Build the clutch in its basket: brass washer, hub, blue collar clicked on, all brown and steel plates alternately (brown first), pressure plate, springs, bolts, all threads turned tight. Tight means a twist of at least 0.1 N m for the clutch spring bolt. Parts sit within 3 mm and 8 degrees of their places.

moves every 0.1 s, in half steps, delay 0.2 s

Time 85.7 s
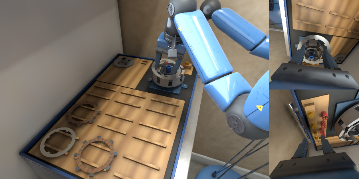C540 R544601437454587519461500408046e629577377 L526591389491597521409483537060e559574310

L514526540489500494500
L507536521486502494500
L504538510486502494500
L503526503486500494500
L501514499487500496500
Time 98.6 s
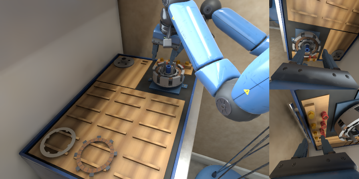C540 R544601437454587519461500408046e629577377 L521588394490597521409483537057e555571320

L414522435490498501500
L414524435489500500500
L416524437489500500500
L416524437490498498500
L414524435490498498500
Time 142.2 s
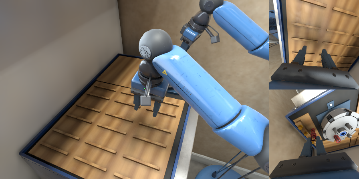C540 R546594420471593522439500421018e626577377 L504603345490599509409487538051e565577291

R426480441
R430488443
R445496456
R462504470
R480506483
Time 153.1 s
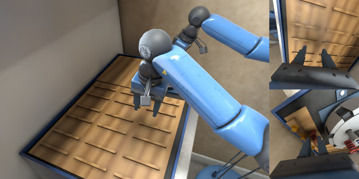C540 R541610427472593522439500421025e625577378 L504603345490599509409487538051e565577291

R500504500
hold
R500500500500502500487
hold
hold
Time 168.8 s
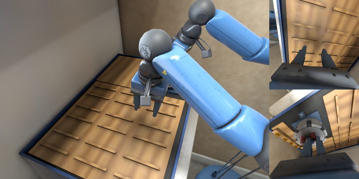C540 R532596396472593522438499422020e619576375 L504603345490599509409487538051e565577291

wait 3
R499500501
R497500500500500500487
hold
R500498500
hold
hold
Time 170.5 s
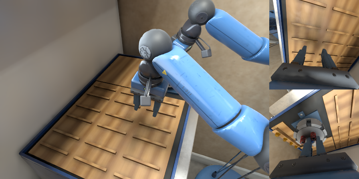C540 R531596396472593522438499422018e619576375 L504603345490599509408487538051e565577291

R500502500
R500502500500500500510
R500502500500500500507
R500500500
hold
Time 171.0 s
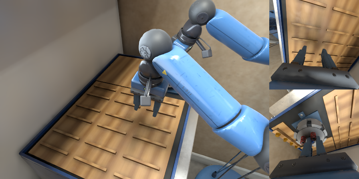C540 R532596396472593522438499422019e620576375 L504603345490599509408487538051e565577291

hold
hold
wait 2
R500492500
R500484503
R498476510499498499500
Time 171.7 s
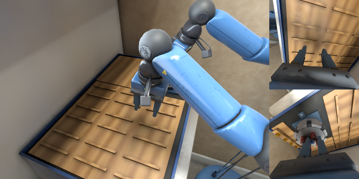C540 R532596396472593522438499422025e620576375 L504603345490599509408487538051e565577291

R498474521497496494500
R497478542494492491500
R496486562492488489500
R498500581492486486500
R496514593492484486500
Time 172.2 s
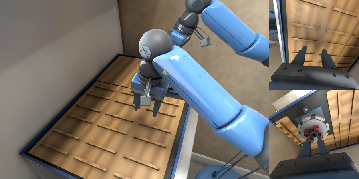C540 R531590403475595517441499419025e614575377 L504603345490599509409487538051e565577291

R495530595490484481500
R496540590489484477500
R498548583490486479500
R496552576492488483500
R498546561496490487500
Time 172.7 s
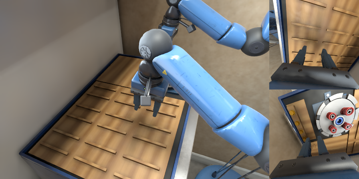C540 R530597428490599505454500411025e602570389 L504603345490599509409487538051e565577291

R498538544497492491500
R500524525499494496500
R500512511
R500506503501500499500
R500502500
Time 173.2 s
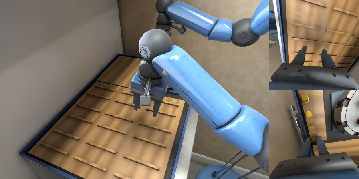C540 R529607441500600500461500408025e595565398 L504603345490599509409487538051e565577291

R500500500500500500500
hold
hold
hold
hold
R500508500
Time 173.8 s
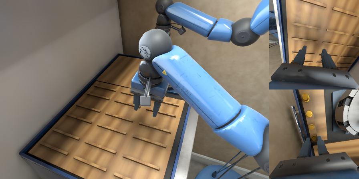C540 R529608441500600500461500408025e595565398 L504603345490599509408487538051e565577291

R499518501
R499524501
R499520501
R500512500
hold
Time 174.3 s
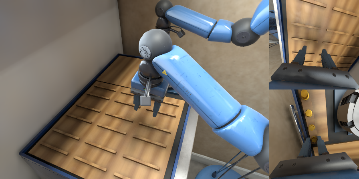C540 R529612441500600500461500408025e595565398 L504603345490599509408487538051e565577291

hold
R501498499500500500482
hold
R500500500
hold
hold
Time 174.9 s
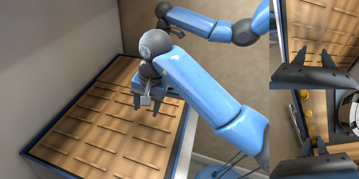C540 R529613441500600500461500408023e596565398 L504603345490599509408487538051e565577291

hold
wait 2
R500490500
R500480500
R500464500
R501456499
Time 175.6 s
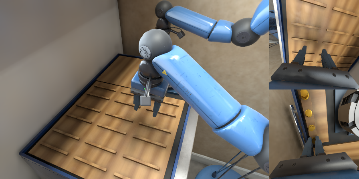C540 R529612441500600500461500408013e595565398 L504603345490599509408487538051e565578291

R500460500
R500474500
R500486500
hold
hold
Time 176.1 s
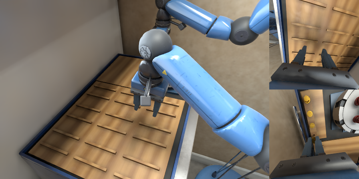C540 R529603441500600500461500408013e594564399 L504603345490599509409487538051e565577291

hold
B497499500
B488495502
B476489504
B464483506
B456479507
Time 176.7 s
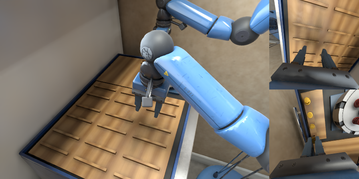C540 R531603440501600500462500408013e596564399 L506604344491599509408488538051e567577290

B452477508
R510496499 B452477508
B455479508
B463483507
B474488505
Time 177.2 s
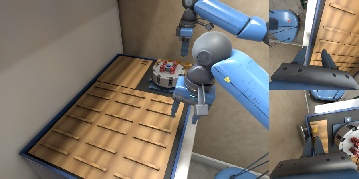C540 R557602432500600500464500407013e619564393 L535603335489599509407487535051e593577284

B486494503
hold
hold
hold
hold
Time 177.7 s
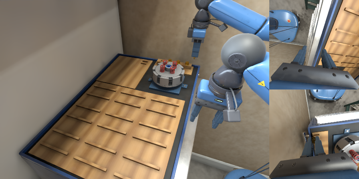C540 R565602429500600500466500406013e632564390 L545603331489599509407487534051e607577280

hold
hold
hold
hold
hold
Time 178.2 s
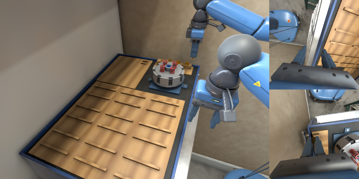C540 R565603429500600500465500406013e631564390 L544603332490599509407487534051e607577280

hold
R496498498500494500500
R495496494500486500500
R488492489500468500500
R477488483500450500500
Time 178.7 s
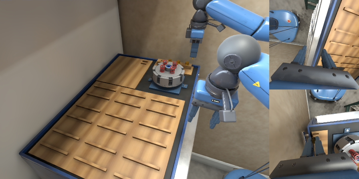C540 R564603429500600500469500405013e631564390 L544603332490599509407487534051e607578280

R464486478500432500500
R456484475500418500500
R453480472500410500500
R453480472500406500500
R455480470500404500500
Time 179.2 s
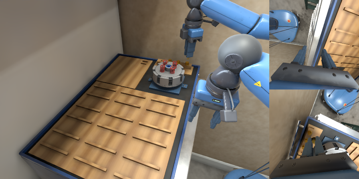C540 R555599423501600500527500404013e626561389 L544603332490599509407487534051e607577280

R455478470499404501500
R452478470500404503500
R452480470501404501500
R453482472500404500500
R453480472500406500500
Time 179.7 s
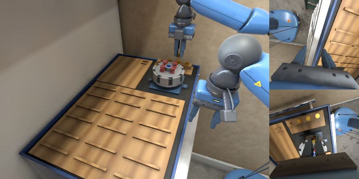C540 R542594415500600500593500463013e616554388 L544603332490599509407487534051e607577280

R456480472500412500500
R462484475500420500500
R471490483499438501500
R481498488499458501500
R491502492501478501500
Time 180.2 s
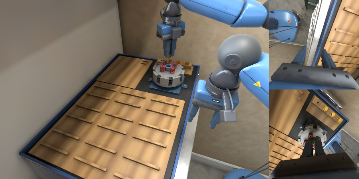C540 R531589408501600500591499542013e606545385 L544603331490599509407487534051e607577280

R496504498501490501500
R499504499
R500502500
hold
hold
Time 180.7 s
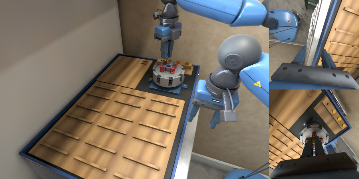C540 R528590407500600500583500556013e605544385 L544603332490599509407487534051e607577280

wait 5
R500500503
R500500506499498499500
R498500510
R497502508
R498508504
R500510500
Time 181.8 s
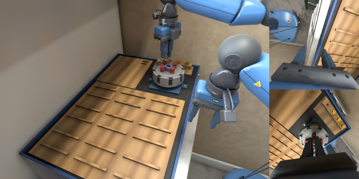C540 R528590408500600500582500557013e604542386 L544603331490599509407487534051e607577280

R501510499
R501512499
hold
R500502500
hold
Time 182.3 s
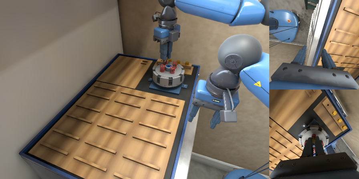C540 R528593408500600500582500557013e604543386 L544603331490599509407487534051e607577280

hold
R500502500500546500500
R500500500500592500500
R500500500500608500500
R500500500500608500500
R500500500500608500500
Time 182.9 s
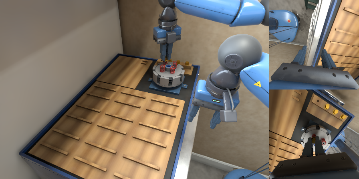C540 R528593408500600500599500516013e604543386 L544603331490599509407487534051e607577280

R500500500500610500500
R500500500500610500500
R500500500500608500500
R500500500500608500500
R500500500500608500500
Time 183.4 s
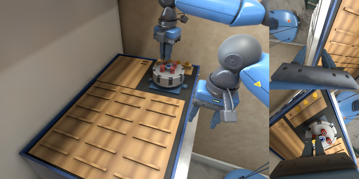C540 R528593408500600500565500424013e604543386 L544603331490599509407487534051e607577280

R500500500500608500500
R500500500500608500500
R500500500500610500500
R500500500500610500500
R500500500500608500500
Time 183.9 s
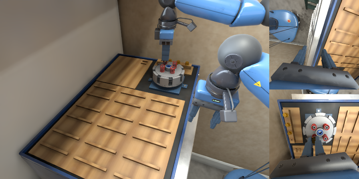C540 R528593409500600500468500405013e604543386 L544603332490599509407487534051e607577280

R500500500500608500500
R500500500500608500500
R500500500500608500500
R500500500500608500500
R500500500500608500500
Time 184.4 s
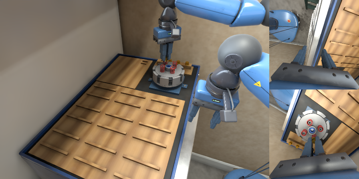C540 R528593409500600500402500478013e604543386 L544603332490599509407487534051e607577280

R500500500500608500500
R500500500500608500500
R500500500500608500500
R500500500500610500500
R500500500500610500500
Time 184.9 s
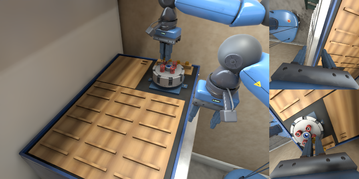C540 R528593409500600500430500572013e604543386 L544603331490599509407487534051e607577280

R500500500500600500510
R500500500500562500509
R500500500500522500500
hold
hold
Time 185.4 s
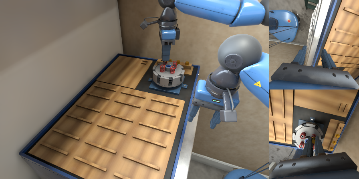C540 R528593409500600500502500600013e604543386 L544603331490599509407487534051e607577280

R500500500
R500500500500492500500
R500500500500456500500
R501498499500416500500
R501498499500396500500
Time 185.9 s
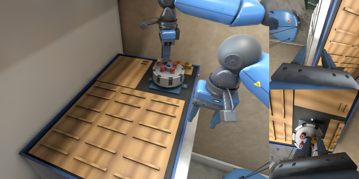C540 R528594409500600500496500600022e604543386 L544603332490599509407487534051e607577280

R500500500500394500500
R500500500500394500500
R500500500500394500500
R500500500500394500500
R500500500500394500500
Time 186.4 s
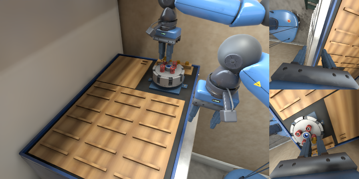C540 R528593409500600500416500554022e604543386 L544603332490599509407487534051e607577280

R501498499500394500500
R501498499500394500500
R500500500500394500500
R501500501500394500500
R501500501500392500500
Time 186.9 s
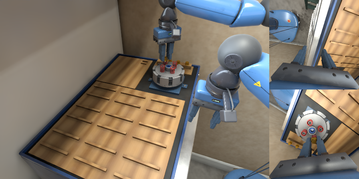C540 R528593408500600500409500458022e604543385 L544603332490599509407487534051e607577280

R500500500500394500500
R500498500500394500500
R500498500500394500500
R501500499500394500500
R501500499501394499500
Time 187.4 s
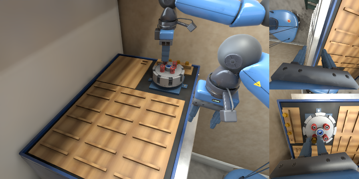C540 R528593409499600500488500401022e604543386 L544603332490599509407487534051e607577280

R500500500501394499500
R499498499500394500500
R500498500499394501500
R500500500500394500500
R500500500500394500500
